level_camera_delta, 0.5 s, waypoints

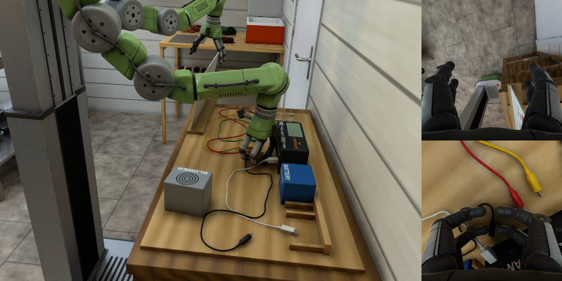R 150 516 929, -8 99 6, 65 1 76, 13, tips 18 -16 130, 18 13 129, -18 13 129, -18 -13 129. L -3 367 1619, -12 98 15, 91 17 -37, 126, tips 18 74 147, 18 -74 147, -18 -74 147, -18 74 147. Base. Camera 535, 1 44 90, 100 -3 0

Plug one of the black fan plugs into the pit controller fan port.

R499508500500500500504t500499501i500503501m500503501r500495503 L500500500 B500500500
